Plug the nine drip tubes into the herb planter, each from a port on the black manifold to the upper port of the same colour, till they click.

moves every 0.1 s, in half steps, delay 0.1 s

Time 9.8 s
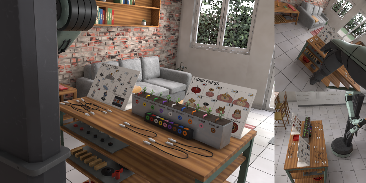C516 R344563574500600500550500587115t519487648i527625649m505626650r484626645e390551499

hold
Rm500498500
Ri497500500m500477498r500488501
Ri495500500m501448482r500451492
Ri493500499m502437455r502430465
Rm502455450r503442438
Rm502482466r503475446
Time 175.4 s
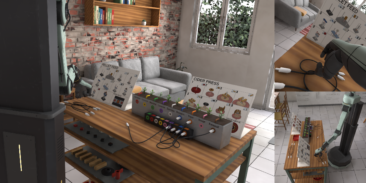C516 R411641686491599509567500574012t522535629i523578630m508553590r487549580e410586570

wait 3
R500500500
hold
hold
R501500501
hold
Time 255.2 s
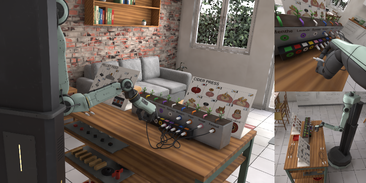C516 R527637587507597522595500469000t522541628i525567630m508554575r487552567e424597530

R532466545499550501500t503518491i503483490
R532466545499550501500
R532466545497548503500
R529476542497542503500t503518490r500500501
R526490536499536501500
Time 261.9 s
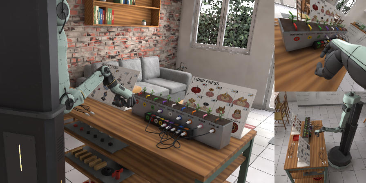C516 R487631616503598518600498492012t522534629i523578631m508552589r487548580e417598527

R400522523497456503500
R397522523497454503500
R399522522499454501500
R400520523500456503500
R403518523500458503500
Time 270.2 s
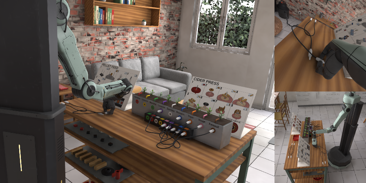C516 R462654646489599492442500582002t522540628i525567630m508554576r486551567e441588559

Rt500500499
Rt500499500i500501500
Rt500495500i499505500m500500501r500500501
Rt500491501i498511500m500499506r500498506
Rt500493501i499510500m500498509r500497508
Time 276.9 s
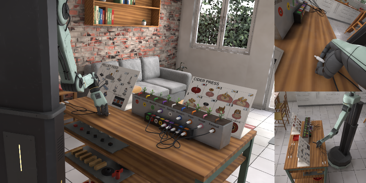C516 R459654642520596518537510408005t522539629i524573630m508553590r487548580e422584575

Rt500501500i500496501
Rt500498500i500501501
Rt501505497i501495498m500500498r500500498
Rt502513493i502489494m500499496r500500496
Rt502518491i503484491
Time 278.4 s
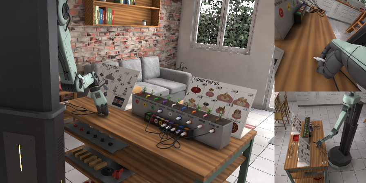C516 R459652642520596519537510408000t521542627i525568630m508553576r486550568e421584574

Rm500501499r500502499
hold
hold
hold
hold
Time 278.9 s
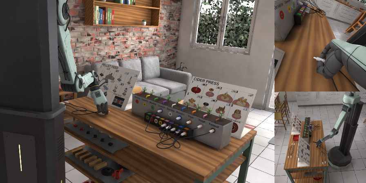C516 R459652642520596519537510408001t521541627i525568630m508554575r486552567e421584574

hold
R500496500
R500492500501500499500
R499484501501498496500
R499478501504498493500
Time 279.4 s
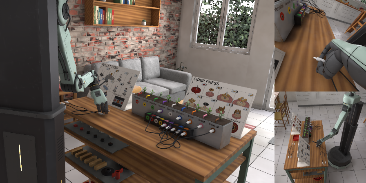C516 R459650643521596520538510408001t521541627i525568630m508554575r486552567e421585573

R497468503505496491500
R497460503507494490500t503506498
R497450506508492489500
R496440507510490487500t503508497i502491495
R496430510512488484500t502511496i502489494
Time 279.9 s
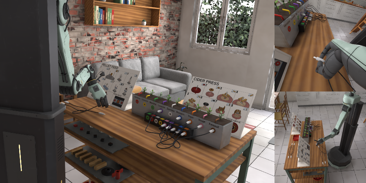C516 R458637644529591529545513412001t523541628i525568630m508554575r486552567e418588568

R496422510515486481500t502513495i502488493
R495416511515484481500t503515494i503486492
R497410514514482480500t503516492i503485490
R500408514512482481500t503517492i503484490
R505406513509482481500t503518492i503482489
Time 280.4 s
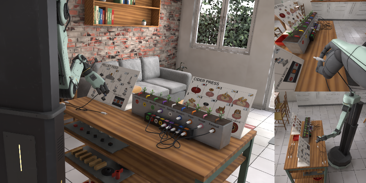C516 R458612648537581546561516422000t522542627i527568629m508554575r486552567e415590562

R509404514507482481500
R512404514504482482500
R517404514501484482500
R521404512497486483500
R524404509493488482500
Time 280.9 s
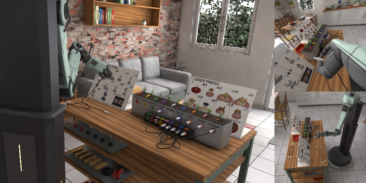C516 R462585652541574554575507434000t521542628i525568630m508554575r486552567e414589566

R528404508488488480500
R530406506485490483500
R533404506484494485500
R531406505483494483500
R530408504483496486500
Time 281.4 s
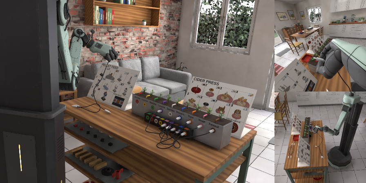C516 R470559653548574547580485442000t521542628i525568630m508554575r486552567e416582578

R530412504484498488500
R527420504486498489500
R523430502487498490500t506518492
R518436501489500492500t505516493i503484491
R516446501490500493500t505512495i502488493
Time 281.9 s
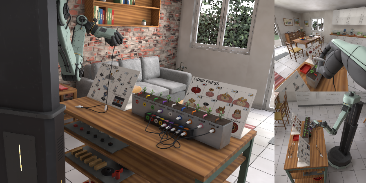C516 R477537654554576537579470446000t522542628i525568630m508554575r486552567e418572591

R514456503491500495500t504507498i501491496m500501499r500500499
R511466503493500496500i502492496
R508474500t503508497m500500501
R506484500499500499500t502509496m500499501r500500501
R503490500499502499500
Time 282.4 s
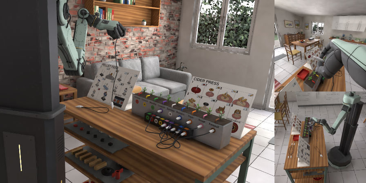C516 R480528654556576533578465448001t524541629i525568630m508554575r486552566e420567596

hold
hold
hold
hold
hold
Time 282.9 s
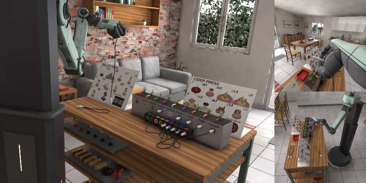C516 R480528654557576532577465448001t524541629i525568630m508554575r486552567e420567597

hold
hold
hold
hold
hold
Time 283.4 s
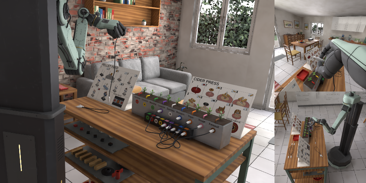C516 R480528654557576532577465448001t524541629i525568630m508554575r486552567e420567597

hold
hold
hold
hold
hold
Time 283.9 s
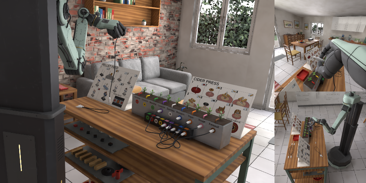C516 R480528654557576532577465448001t524541629i525568630m508554575r486552567e420567597

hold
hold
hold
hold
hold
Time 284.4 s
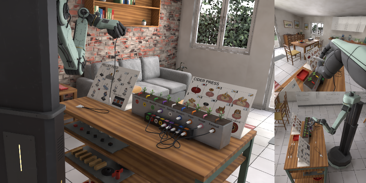C516 R480528654557576532577465448001t524541629i525568630m508554575r486552567e420567597

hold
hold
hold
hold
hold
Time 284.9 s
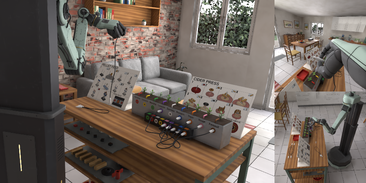C516 R480528654557576532577465448001t524541629i525568630m508554575r486552567e420567597

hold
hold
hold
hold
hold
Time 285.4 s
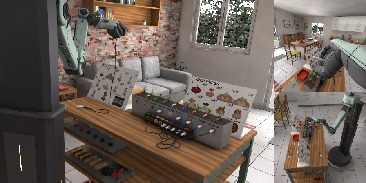C516 R480528654557576532577465448001t524541629i525568630m508554575r486552567e420567597

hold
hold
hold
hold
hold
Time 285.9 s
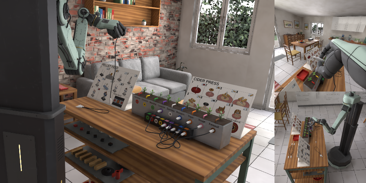C516 R480528654557576532577465448001t524541629i525568630m508554575r486552567e420567597

R513512504
R530526509
R545542507501502501500
R554558499501504501500t501510496i501491495
R553574485500506503500t501509496
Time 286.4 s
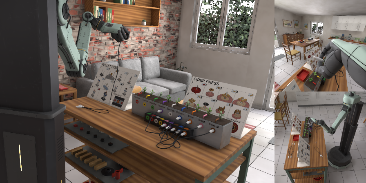C516 R489537655557576532577465446001t523541629i525568630m508554575r486552567e424570593

R546582472500508506500t501511495i501490494
R537584461499510507500t502513494i502488493
R532584453496510507500t503515493i503487492
R529584450496510507500t503514494i503487493
R529584450496510507500t502511495i501489494
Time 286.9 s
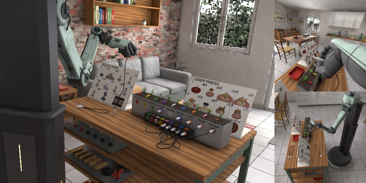C516 R500561644554580525574469440000t523542629i528568630m508554575r486552567e429580579

R529586450496510507500t502509496i499490495
R526586450496508507500t503510495i500490494
R526586450496508507500t503510496i502491496
R527584448496510507500t503512495i502489494
R527584451496510507500t503510496i501491495
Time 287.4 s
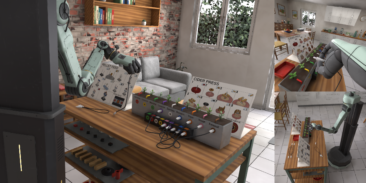C516 R508585630551584518570471435001t523541629i526568630m508554575r486552567e430588565

R527584451496508507500t502512495i501489494
R527586448496508507500t503514493i502487492
R526586447496510507500t503516492i503486492
R524586449495510509500t504517491i503484490
R524586451495510509500t504519490i502483489
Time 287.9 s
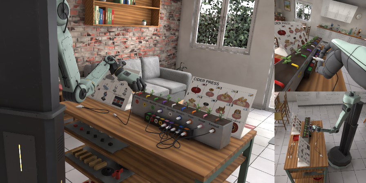C516 R515610615545589510566474430000t522541629i525567630m508554575r486552567e430592554

R527586451496508507500
R527586454499508507500
R522592466500506506500
R518594478500504503500
R531584474
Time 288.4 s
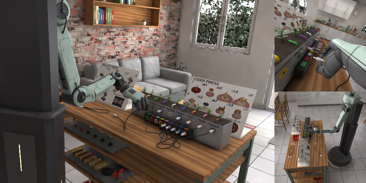C516 R522636604541591505563476426000t523541629i525567629m508554575r486552567e431594548

R546566466
R556542454
R558520448t502520489i503483490
R549508458500500500500
R535502472
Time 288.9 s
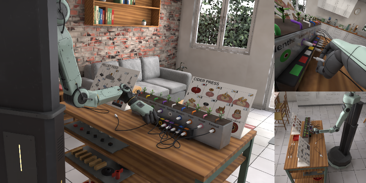C516 R536647593540591505563476426000t521542628i526567630m508554575r486552567e435594546

R522500483t504518491i502484491
R514500488t504514494i500488494m500500499r500500499
R507500496t504509496i501492496
hold
Ri502491496
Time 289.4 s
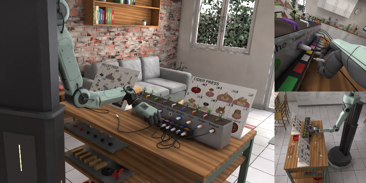C516 R540647590541591505563476426000t520541629i526567630m508554575r486552566e436593545

Rm500500501r500500501
hold
hold
hold
hold
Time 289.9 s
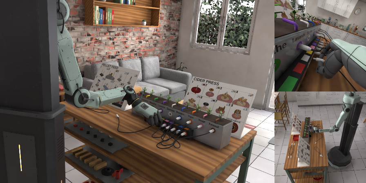C516 R540647590541591505563476426000t521541629i525567631m508554575r486552567e436593545

hold
hold
hold
hold
hold
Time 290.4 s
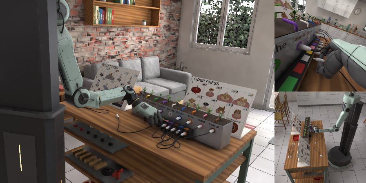C516 R540647590541591505563476426000t521541629i525567631m508554575r486552567e436593545

hold
hold
hold
R501500499506498494500
R504502498511498488500
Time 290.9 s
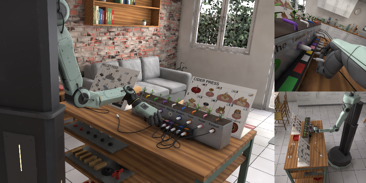C516 R540647591542590507563476426000t521541629i525567631m508554575r486552567e435594544

R506502500511500488500
R506502503507500493500
R509502505504498496500
R509500505
R506500506t502511495i501490495
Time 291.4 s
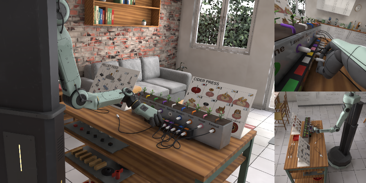C516 R542647591548587512562476425000t521541629i525567631m508554575r486552567e434594543

R506502503t503513494i502488494
R504502501t503515492i502486492
R503502503t504517491i503485491
Rt504519490i501483489
Rt505520489i503482488
